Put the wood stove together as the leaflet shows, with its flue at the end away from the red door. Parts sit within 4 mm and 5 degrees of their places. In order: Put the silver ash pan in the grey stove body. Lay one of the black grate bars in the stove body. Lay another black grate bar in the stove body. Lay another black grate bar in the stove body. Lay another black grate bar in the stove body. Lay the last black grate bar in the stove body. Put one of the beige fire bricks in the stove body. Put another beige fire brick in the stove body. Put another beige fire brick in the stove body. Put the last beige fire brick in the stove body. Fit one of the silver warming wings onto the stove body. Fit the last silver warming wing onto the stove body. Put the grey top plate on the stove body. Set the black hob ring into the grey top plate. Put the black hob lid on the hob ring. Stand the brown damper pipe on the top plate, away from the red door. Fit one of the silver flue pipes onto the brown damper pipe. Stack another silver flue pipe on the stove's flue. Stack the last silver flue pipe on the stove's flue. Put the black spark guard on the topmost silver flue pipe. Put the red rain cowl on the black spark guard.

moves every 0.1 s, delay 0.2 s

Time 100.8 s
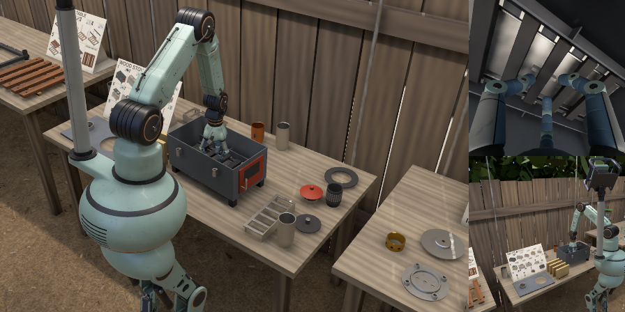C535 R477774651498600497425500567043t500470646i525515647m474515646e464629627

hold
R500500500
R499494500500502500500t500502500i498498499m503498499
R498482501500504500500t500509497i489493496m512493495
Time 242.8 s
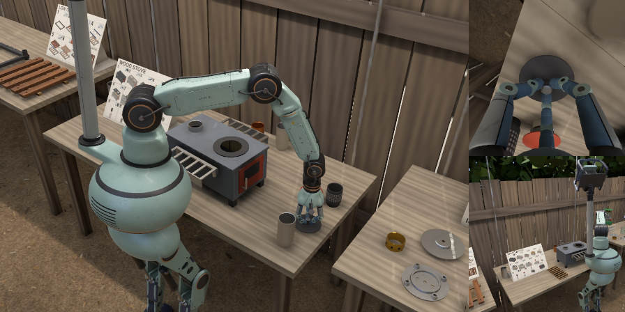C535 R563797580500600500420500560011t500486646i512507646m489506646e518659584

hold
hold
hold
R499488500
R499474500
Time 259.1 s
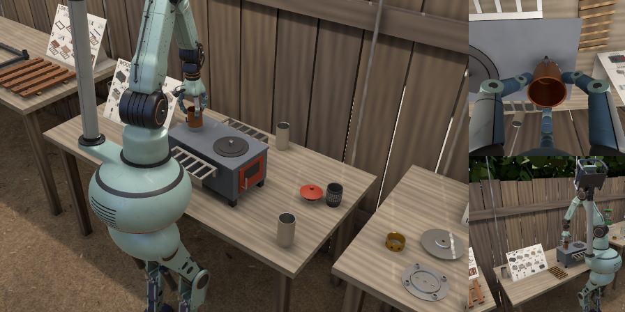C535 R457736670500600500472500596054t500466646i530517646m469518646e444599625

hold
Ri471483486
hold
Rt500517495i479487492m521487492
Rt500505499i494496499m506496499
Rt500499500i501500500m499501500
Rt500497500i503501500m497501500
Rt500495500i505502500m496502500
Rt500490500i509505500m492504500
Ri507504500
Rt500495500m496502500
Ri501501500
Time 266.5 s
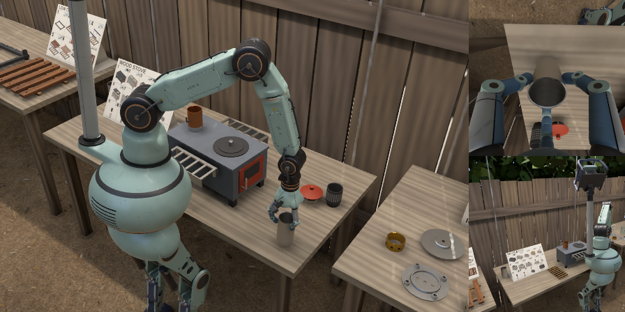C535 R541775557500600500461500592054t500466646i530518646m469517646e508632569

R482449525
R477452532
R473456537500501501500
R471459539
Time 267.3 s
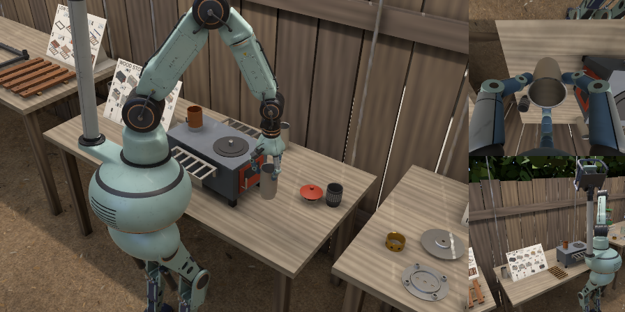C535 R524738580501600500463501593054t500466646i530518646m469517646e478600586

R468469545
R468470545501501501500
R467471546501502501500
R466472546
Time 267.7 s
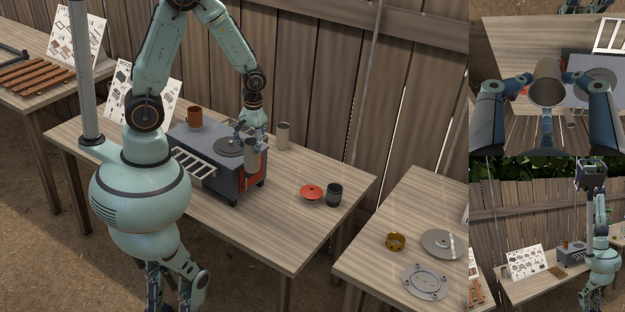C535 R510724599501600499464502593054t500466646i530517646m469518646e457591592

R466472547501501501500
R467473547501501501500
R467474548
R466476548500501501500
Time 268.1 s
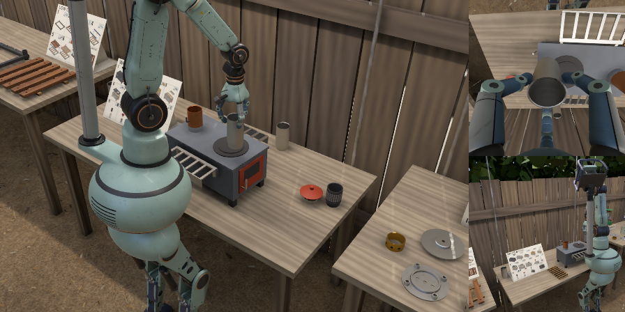C535 R495711619501600498466502594054t500466646i530517646m469518646e440587591

R466478549
R465481550501501501500
R464486552
R464492552501502501500
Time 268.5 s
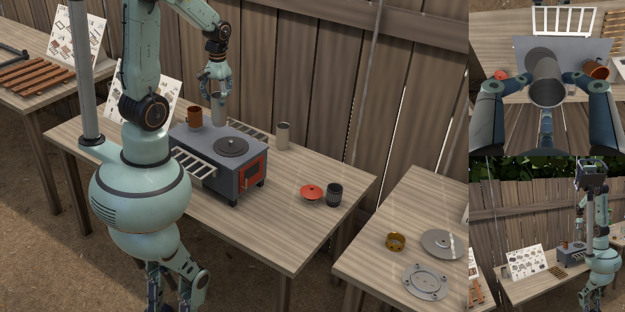C535 R481701639501600497468503595054t500466646i530517646m469518646e434586588

R465499550
R467507547
R476514534
R486516520
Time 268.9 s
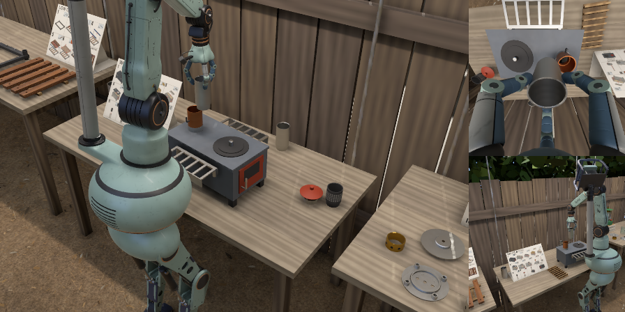C535 R465697661501600498470503595054t500466646i530517646m469518646e435587595

R494511509
hold
R500500500501501500500
hold
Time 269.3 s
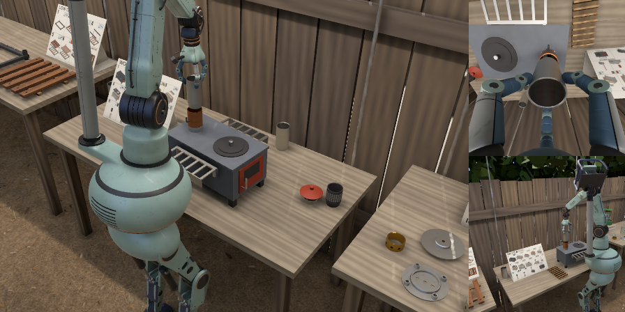C535 R458703670501600498470502595054t500466646i530517646m469518646e437589604

R500500501500500500500
hold
R499501499
R498503498500499500500t500524491i472482487m529483486
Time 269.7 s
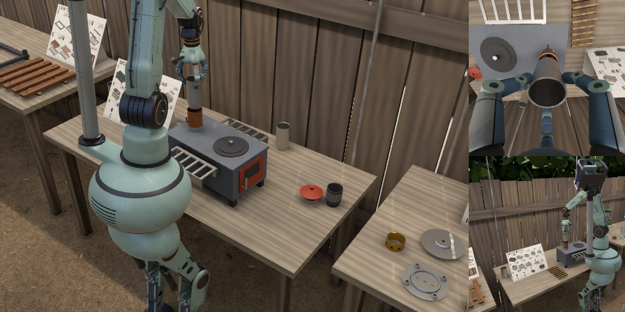C535 R458703671501600498470502596054t500466646i530517646m469518646e437589603

R498504498
R498504499
R499504500
R500505500
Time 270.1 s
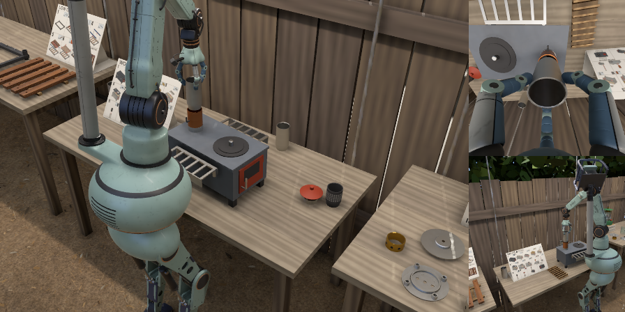C535 R457704670501600498469502595054t500466646i530517646m469518646e437589604

R500505500
R500505500
R500505500
R500505500
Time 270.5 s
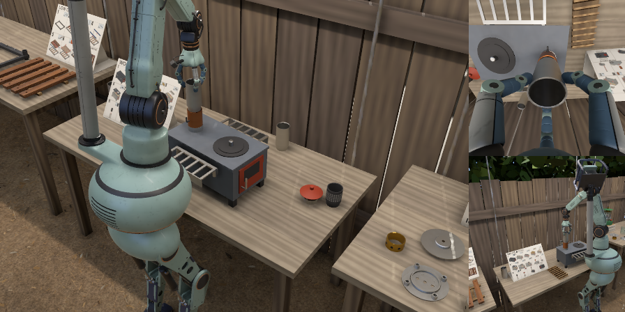C535 R457706670501600498469502595054t500466646i530517646m469518646e437589605

R500504500
R500504500
R500505500
R500505500
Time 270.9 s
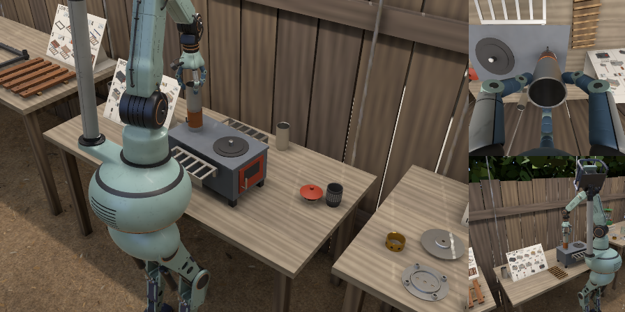C535 R457708670501600498469502595054t500466646i530517646m469518646e438590606

R500505500
R500504500
hold
hold
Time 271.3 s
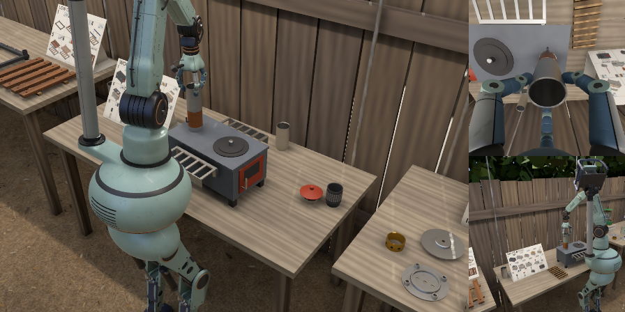C535 R457711670501600498470502595054t500466646i530517646m469518646e438590608

R500500500
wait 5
Rt500524490i471483487m528482486
hold
Rt500517494i479488493m520487492
Rt500505499i494496499m507496499
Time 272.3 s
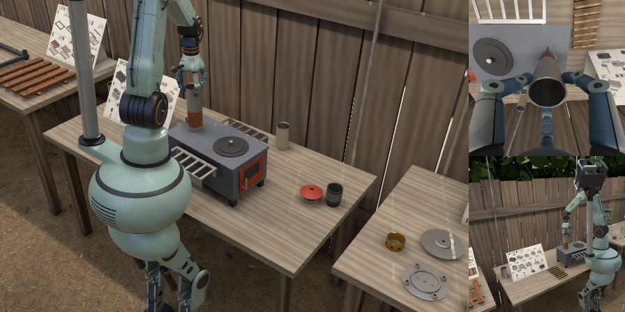C535 R457711670501600498469502595054t500466646i530517646m469517646e438590608

Rt500499500i501500500m499501500
Rt500497500i503501500m498502500
Rt500495500i504502500m496503500
Rt500489500i509505500m492505500
Rt500491500i507504500m493504500
Rt500495500m496502500
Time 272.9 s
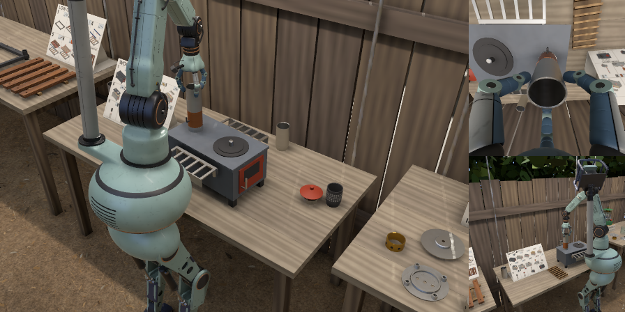C535 R457711670500600498470502595063t500461646i534520647m466520646e438590608

Ri501501500
hold
R500497500
R500488500
R500479500
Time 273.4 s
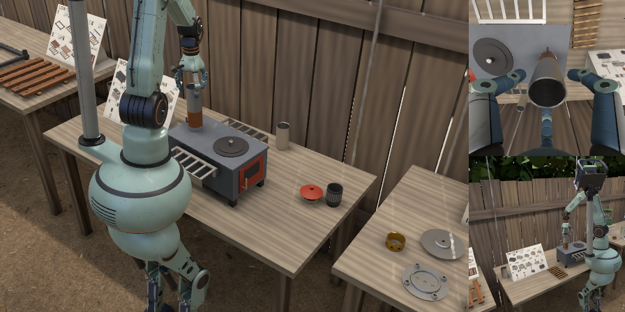C535 R457711670501600498470502595076t500454646i540523647m461523646e438590608

R500476499
R500478499
R500488500
hold
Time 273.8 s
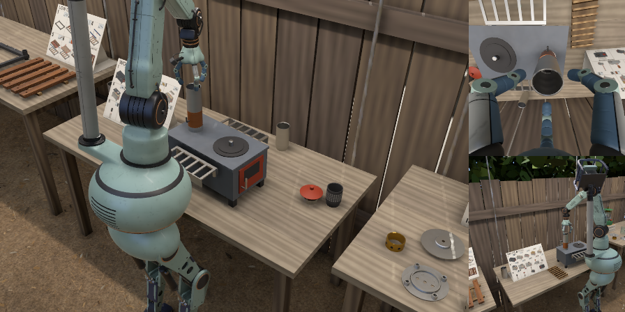C535 R457702670501600499469502595076t500454646i540523647m461523646e437589603

R500500500500500500500
R500500500
R499498501t500501500i499499500m501499500
R495491508500502499500t500505499i494496499m506496499
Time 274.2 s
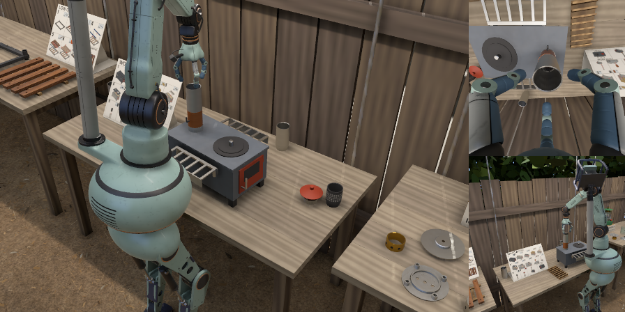C535 R457700670501600499469502595076t500454646i540523647m461523646e436588601

R489485518501504499500t500501500i499499500m501499500
R480486533501505499500t500506500i493496499m507496499
R473491545501507498500t500499501i502501501m498501501
R469497552501507498500
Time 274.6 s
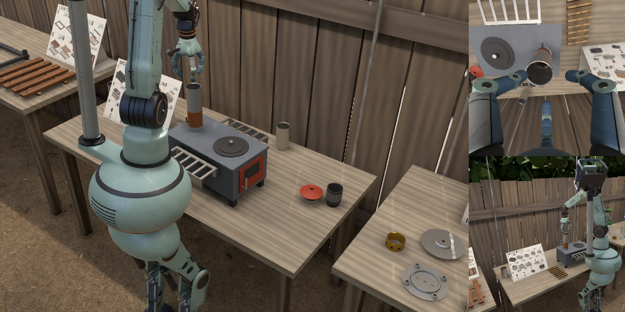C535 R453696675502600499473501596069t500456646i537521646m463521646e436588602

R467502553501507499500
R470511549501508499500t500499500
R474518542501507498500
R483522528501505499500
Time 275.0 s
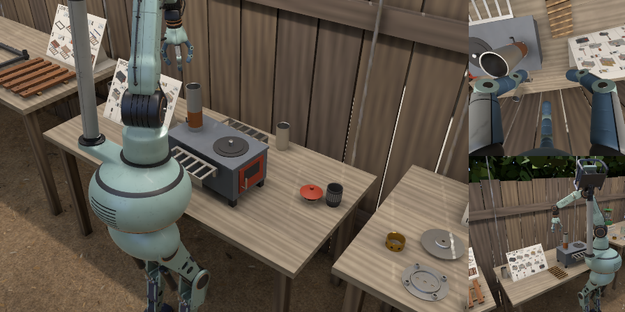C535 R442695695504600499482501598071t500456647i538522647m462521647e434593617

R492521513501503500500
R499512504
R500504500501500500500
hold
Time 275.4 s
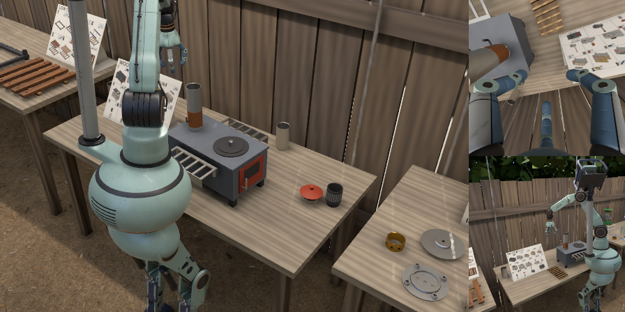C535 R433704708506600499491502600072t500456647i538522647m462521647e431600630

hold
hold
R501500500 B500502500
B500505500
B501509500
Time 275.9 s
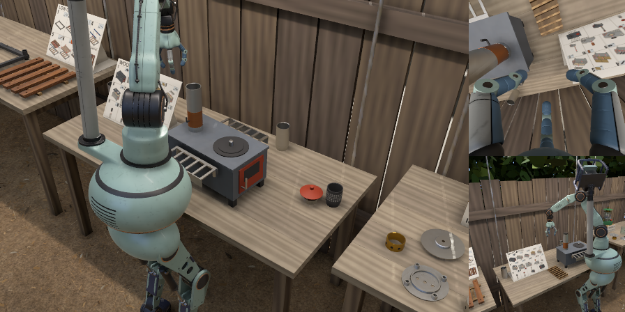C535 R433704708506600500491501600072t500456647i538522647m462521647e431600630

B501513500
B501516500
B502519500
B502522500
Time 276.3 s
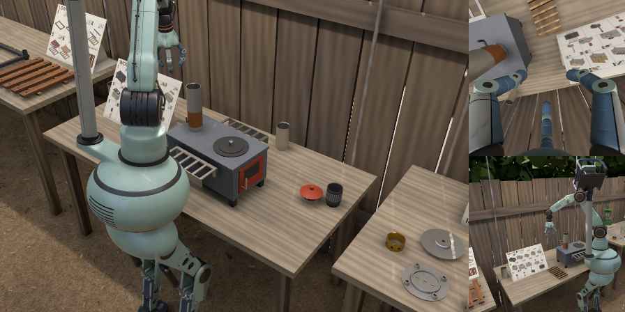C535 R431704710506600500491501600072t500456647i538522647m462521647e428600633

B502525500
B502528500
B502530500
B503532500
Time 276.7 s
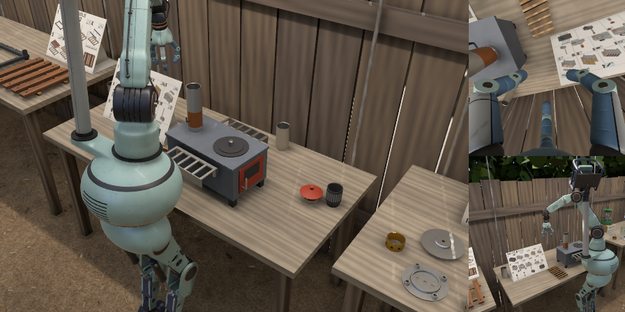C535 R424704716506600500491501600072t500456647i538522647m462521647e421600639

B503534499
B503536499
B503537500
B503537500
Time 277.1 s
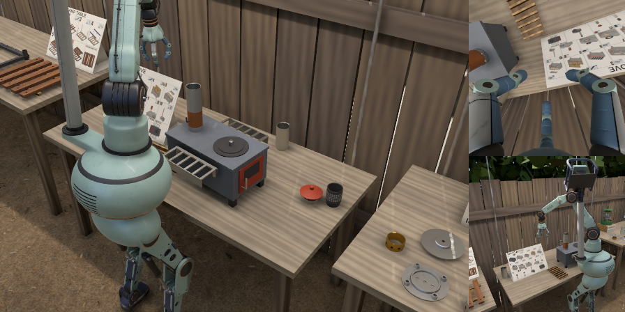C535 R414704725506600500491501600072t500456647i538522647m462521647e411600648

B503538500
B503539500
B503539500
B503538500
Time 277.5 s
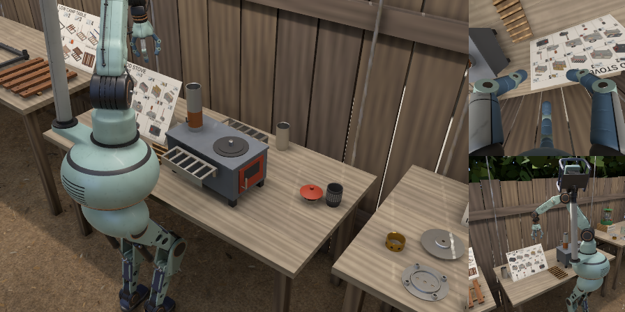C535 R402704736506600500491501600072t500456647i538522647m462521647e399600659

B503537500
B503537500
B503536499
B502533499
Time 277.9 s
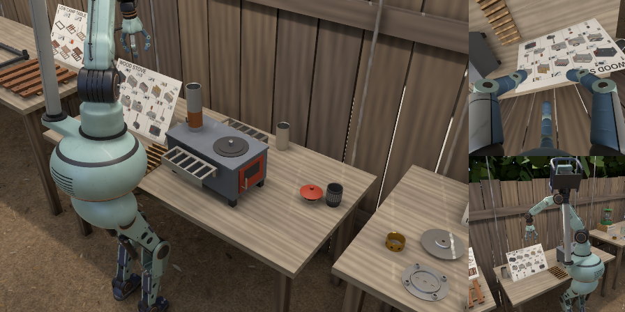C535 R389704748506600500491501600072t500456647i538522647m462521647e386600670

B502531500
B502529500
B502527500
B502524500
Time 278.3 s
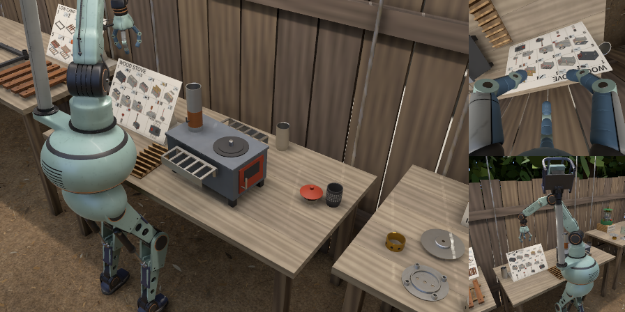C535 R378704758506600500491501600072t500456647i538522647m462521647e375600680

B502521500
B502518500
B501515500
B501512500
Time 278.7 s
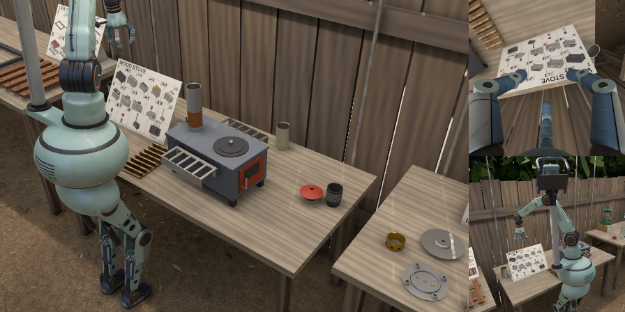C535 R369704765506600500491501600072t500456647i538522647m462521647e367600687

B501508500
B500505500
hold
hold
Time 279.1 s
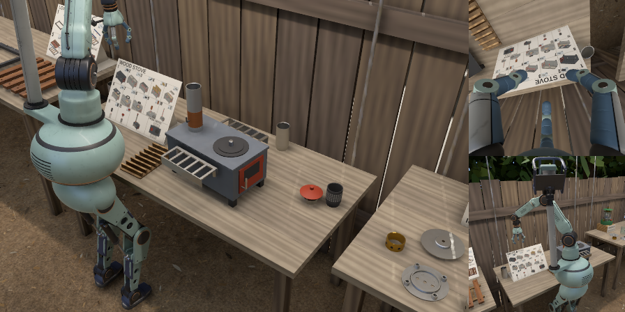C535 R365704769507600500491501600072t500456647i538522647m462521647e363600691

hold
hold
hold
hold
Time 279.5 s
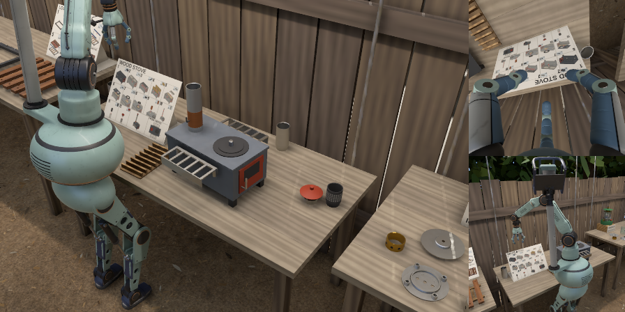C535 R365704768506600500491501600072t500456647i538522647m462521647e362600691

hold
R494500510500501500500
R487502521500502499500
R479507534500504499500
R474512542500505499500
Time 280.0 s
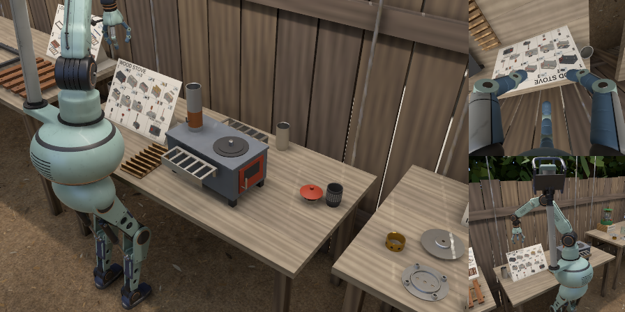C535 R364704770506600500492501600072t500456647i538522647m462521647e362601693

R472520544501505499500
R473529543501505499500
R476538538501505499500
R479545533501505499500
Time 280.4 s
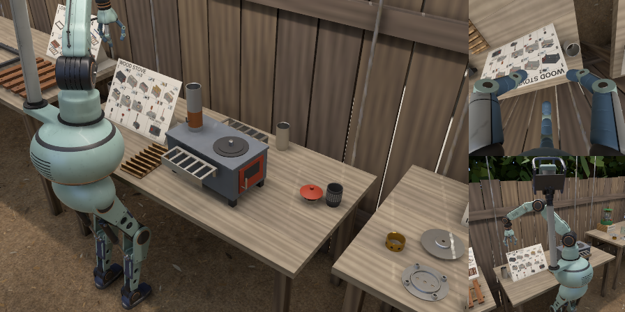C535 R354709787508600499498501600072t500456647i538522647m462521647e356613707

R484550526501505499500
R488554520501504499500
R491557515501503499500
R493558511501503499500
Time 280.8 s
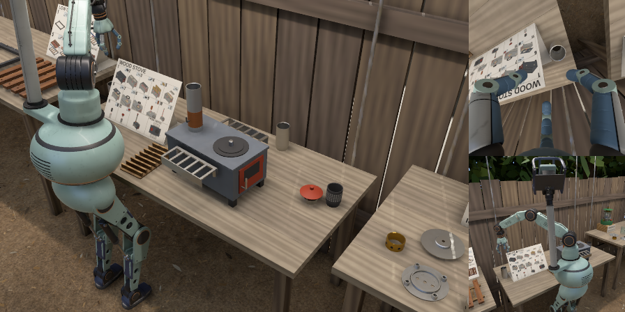C535 R345728801510599498506501600072t500456647i538522647m462521647e350633722

R496556507501503499500
R498552505501503499500
R499540502
R500527501501501500500
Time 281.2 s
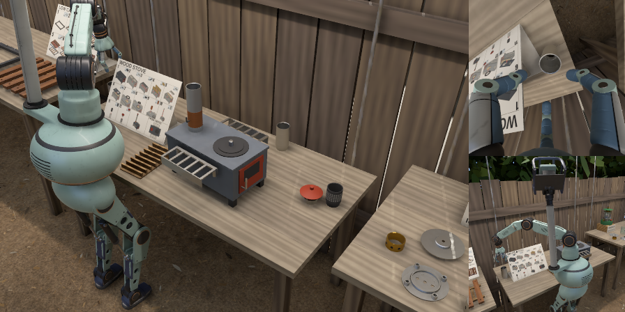C535 R342753806512599498511501599072t500456647i538522647m462521647e347652730

R500512500
hold
R500500500
hold
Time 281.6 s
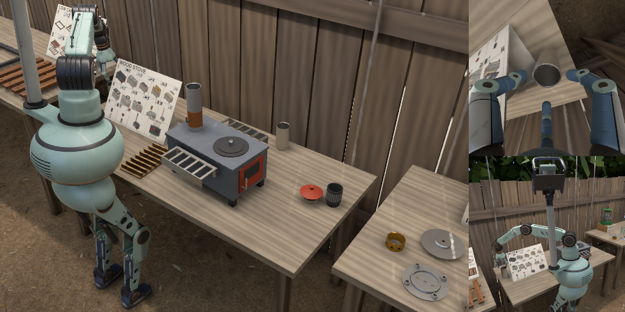C535 R341765806512599498513500599072t500456647i538522647m462521647e346661732

R500501500
R501508500
R502516499
R501521500
R500521500
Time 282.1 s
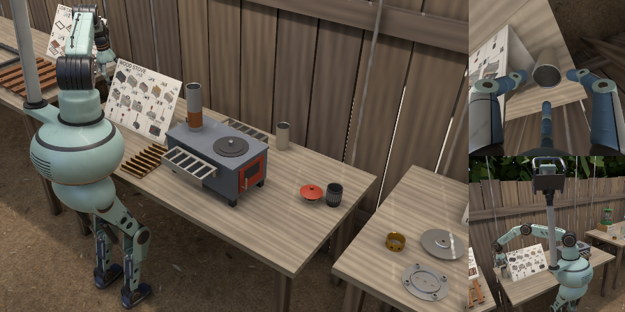C535 R342766806512599498513500599072t500456647i538522647m462521647e346662732

R500519500
R500516500
R500509500
R500503500
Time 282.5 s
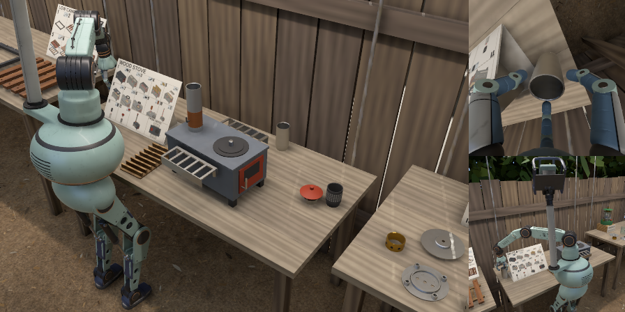C535 R342775806512599498513500599072t500456647i538522647m462521647e346669733

hold
hold
Rt500506500i494497500m506497500
Rt500512500i489494500m511494500
Rt500512500i489494500m511494500
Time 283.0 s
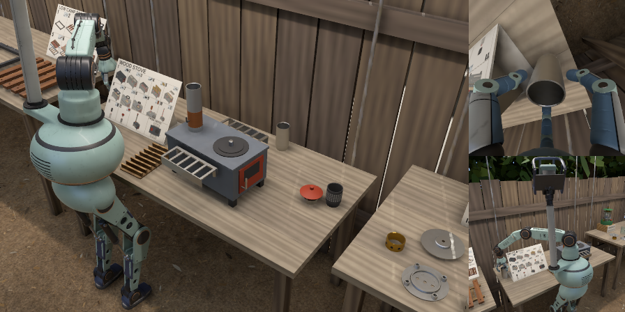C535 R342778806512599498513500599072t500456647i538522647m462521647e346671733

Rt500503499i495497498m505498498
Rt500510496i486492494m515491494
Rt500520492i475486488m526485488
Rt500524491i471484486m529483486
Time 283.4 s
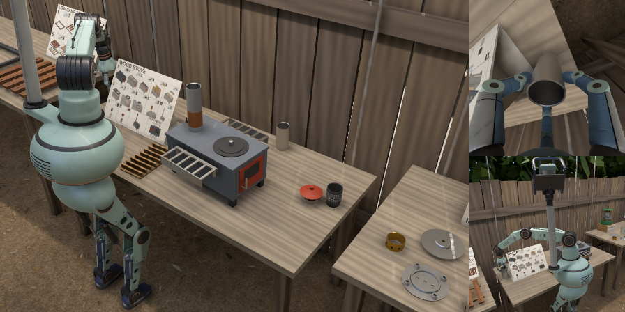C535 R342778806512599498513500599057t500464647i531518647m468519648e346671733

hold
hold
R500486500
R500472500
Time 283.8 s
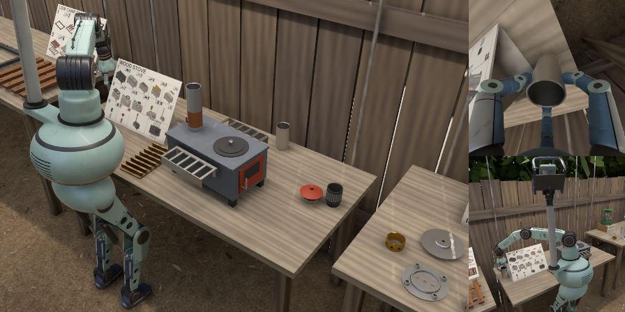C535 R342778806512599498513500599054t500465646i530518646m469518646e346671733

R500460500
R500452499
R500443499
R500439499
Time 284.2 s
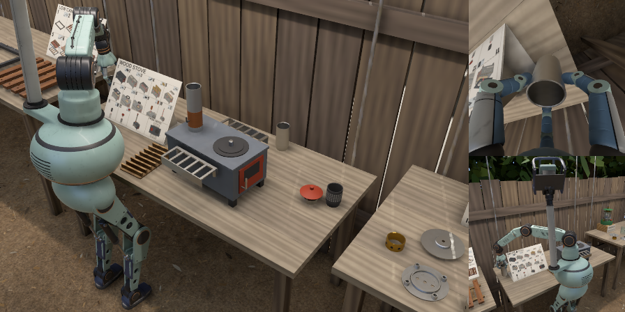C535 R342768806512599499513500599054t500465646i530518646m469518646e346662732

R500437500
R501435500499501500500
R501436500
R500436500
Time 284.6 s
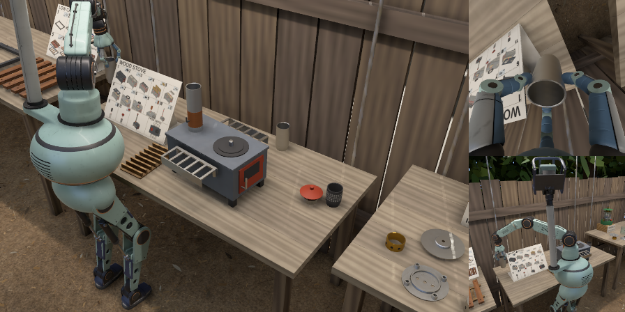C535 R342741806512599499513500599054t500465646i530518646m469518646e347645727

R500436499
R501436499
R502436498500501500500
R504438495
